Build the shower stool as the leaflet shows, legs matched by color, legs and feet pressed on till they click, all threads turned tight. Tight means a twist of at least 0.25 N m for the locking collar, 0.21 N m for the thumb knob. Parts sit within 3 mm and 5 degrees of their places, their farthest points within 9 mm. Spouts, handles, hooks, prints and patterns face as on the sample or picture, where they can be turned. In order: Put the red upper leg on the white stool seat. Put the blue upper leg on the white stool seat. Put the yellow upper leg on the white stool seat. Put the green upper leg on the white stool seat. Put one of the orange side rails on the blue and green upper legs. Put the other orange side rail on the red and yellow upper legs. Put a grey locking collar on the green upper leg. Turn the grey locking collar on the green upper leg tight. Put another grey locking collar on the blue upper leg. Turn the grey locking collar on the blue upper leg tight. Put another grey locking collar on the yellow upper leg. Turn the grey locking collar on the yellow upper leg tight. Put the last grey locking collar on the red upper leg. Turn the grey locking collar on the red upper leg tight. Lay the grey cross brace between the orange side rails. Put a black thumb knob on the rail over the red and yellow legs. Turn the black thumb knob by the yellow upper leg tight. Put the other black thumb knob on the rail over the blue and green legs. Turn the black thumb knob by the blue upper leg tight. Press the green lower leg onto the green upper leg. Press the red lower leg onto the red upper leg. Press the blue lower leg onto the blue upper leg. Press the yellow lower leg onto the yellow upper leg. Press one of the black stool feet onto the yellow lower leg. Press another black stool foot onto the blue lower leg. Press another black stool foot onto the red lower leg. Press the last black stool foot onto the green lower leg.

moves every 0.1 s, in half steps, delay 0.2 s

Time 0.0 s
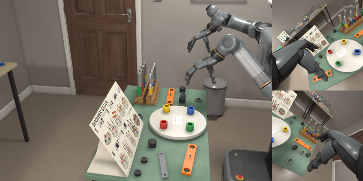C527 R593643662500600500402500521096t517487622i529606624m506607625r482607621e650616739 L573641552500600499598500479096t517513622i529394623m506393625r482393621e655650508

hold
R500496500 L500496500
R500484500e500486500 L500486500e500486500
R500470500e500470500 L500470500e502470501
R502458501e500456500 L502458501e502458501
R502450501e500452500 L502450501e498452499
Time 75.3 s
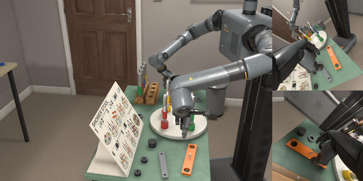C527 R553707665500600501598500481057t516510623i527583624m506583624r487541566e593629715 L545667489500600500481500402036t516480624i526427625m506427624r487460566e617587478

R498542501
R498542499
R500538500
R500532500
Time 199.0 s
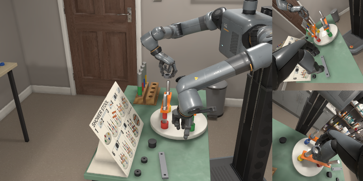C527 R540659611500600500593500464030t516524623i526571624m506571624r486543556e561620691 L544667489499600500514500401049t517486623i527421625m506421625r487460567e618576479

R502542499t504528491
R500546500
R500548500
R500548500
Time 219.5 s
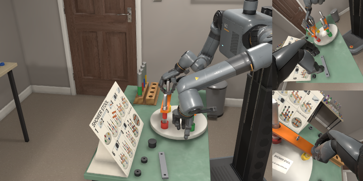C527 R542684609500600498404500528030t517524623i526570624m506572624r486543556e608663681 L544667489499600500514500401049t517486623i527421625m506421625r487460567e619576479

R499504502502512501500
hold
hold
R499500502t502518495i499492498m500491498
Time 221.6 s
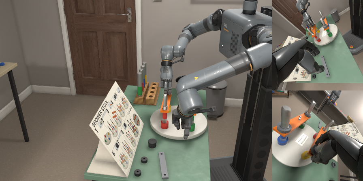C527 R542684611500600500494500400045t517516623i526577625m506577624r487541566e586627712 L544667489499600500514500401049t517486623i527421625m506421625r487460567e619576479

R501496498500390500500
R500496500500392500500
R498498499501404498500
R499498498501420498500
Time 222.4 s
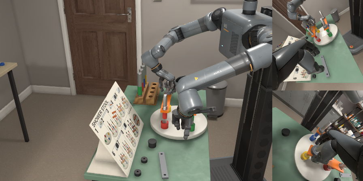C527 R541684611500600498597500475045t517516623i526577625m506577624r487541566e562625688 L544667489499600500514500401049t517486623i527421625m506421625r487460567e619577479

Rt500503500i500497500m500498500
R501502498502504501500t500508500i499492500m500492500
R501504498500510500500t500504500i500498500m500499500
R500502500500516500500t501518497i499492499m500492498r500500498
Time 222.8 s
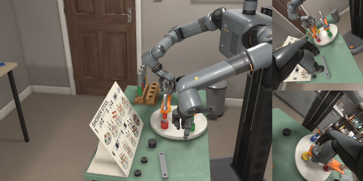C527 R541683611500600498597499476043t517517623i526576625m506577624r487541566e562625688 L544667489499600500514500401049t517486623i527421625m506421625r487460567e619577479

R499502502500524500500t503532490i499485496m500486495r500500497
R501502502500544500500t504533488i499482495m500483494
R502502501500566500500t504529490m500483495r500500497
R502502499500584500500t504532488i499482495m500482494r500500497
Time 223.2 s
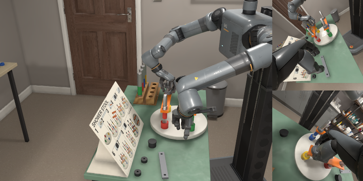C527 R541684611500600499594500465030t516525623i526571624m506572624r487541565e564625690 L544667489499600500514500401049t517486623i527421625m506421625r487460567e619577479

R502504499500598500500t505535485i498480494m500481493r500500497
R502504501498604499500t505537484m500480493r500500497
R500502500498604499500t505536485m500481493
R501502498500604500500t505533487i499482495m500482494r500501497
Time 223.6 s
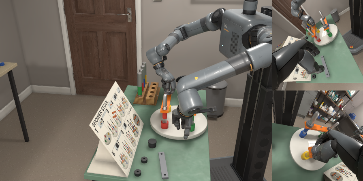C527 R542684611500600500557500418029t516526623i526570624m506572624r487541561e573626703 L544667489499600500514500401049t517486623i527421625m506421625r487460567e619577479

R501502498500604500500t504531488i499483495m500483494
R499502496498604499500t504529490i499484496
R499504496498604499500t504527490i499485496m500484495r500501499
R499504498500606500500m500485495
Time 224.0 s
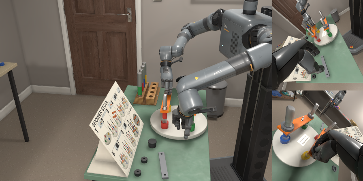C527 R543684611500600500483500401029t516526623i526570624m506572624r487541558e587628713 L544667489499600500514500401049t517486623i527421625m506421625r487460567e619577479

R497504497502606501500t503526491i499486496m500486495r500501499
R497504497502606501500i499487497m500486496
R496504499502606501500t503526492m500487496
R496504499502606501500
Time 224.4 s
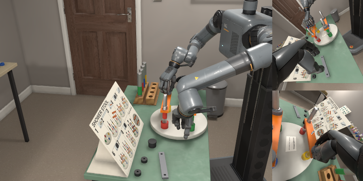C527 R542684610501600499419500442029t517525623i526570624m506571624r486542556e601646706 L544667489499600500514500401049t517486623i527421625m506421625r487460567e619577479

R496504501502604501500
R496504501502594499500
R498504501502576499500t504525492i499489497m500488496
R498504501502544499500
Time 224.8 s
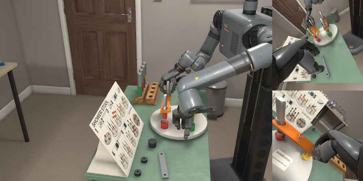C527 R542684609500600498401500517029t516524623i526569624m506571624r486543556e607662683 L544667489499600500514500401049t517486623i527421625m506421625r487460567e619577479

R499504502502516501500
Rt504527491i499488497
hold
R500500500500500500500t503522494i499491498m500490497
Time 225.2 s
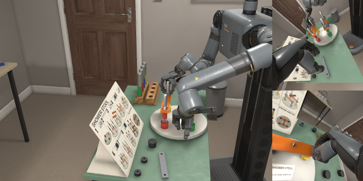C527 R541684609499600498414500551029t516524623i526569624m506571624r486543556e608666671 L544667489499600500514500401049t517486623i527421625m506421625r487460567e619577479

Rt501507498i500497499m500497499
R499502502501498498500t500499500i500501500m500501500
Rt500499500i500501500m500501500
R500500500502494499500t500499500i500502500m500502500
R500500500502470501500t500498500i500502500m500502500
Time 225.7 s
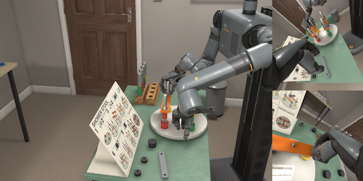C527 R541684609499600498414500550032t517523623i526570624m506572624r486543556e608666671 L544667489499600500514500401049t517486623i527421625m506421625r487460567e619577479

R500500500500440500500t500494500i501506500m500506500r500499502
R503500503500416500500t500493500i500505500m500505500r500499505e497466599
R503500503500400500500t500495500m500502500r500497506
R503500503498394499500t500499500r500498506
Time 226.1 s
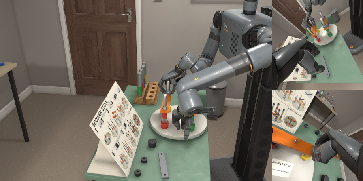C527 R541684609500600499404500530038t517519623i526574625m506575624r486542557e608664678 L544667489499600500514500401049t517486623i527421625m506421625r487460567e619577479

R502498501498394499500t500501500r500499505e476426606
R502498501498394501500r500500504
R501498502498394501500
R499496502498394499500
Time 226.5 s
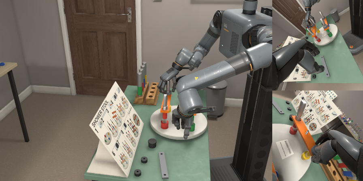C527 R542685610500600500410500456045t517515623i526577625m506577624r487540564e604651701 L544667490499600500514500401049t517486623i527421625m506421625r487460567e618577479

R497496503498394499500
R497498503498394499500
R497498503500394500500e426448482
R498496501498394499500
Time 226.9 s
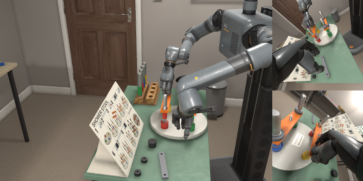C527 R542685610500600500469500405044t517516623i526577625m506577624r487540566e590631713 L544667489499600500514500401049t517486623i527421625m506421625r487460567e619577479

R499494498498394499500
R498496499498392499500
R498498499501394498500
R499498498501408498500
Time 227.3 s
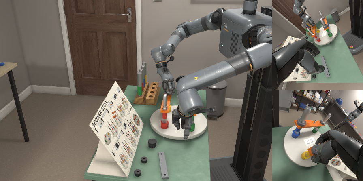C527 R542685611499600499545500411044t517516623i526577625m506577624r487540566e575624706 L544667489499600500514500401049t517486623i527421625m506421625r487460567e619576479

R501498498500424500500
R500498500500454500500
hold
hold
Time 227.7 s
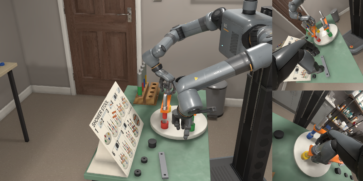C527 R541685611500600498592500460044t517516623i526577625m506577624r487540566e564624692 L544667489499600500514500401049t517486623i527421625m506421625r487460567e619576479

hold
Rt500503500i500498500m500498500
R501500498500504500500t500508500i499492500m500492500
R501500498500510500500t500504500i500498500m500499500
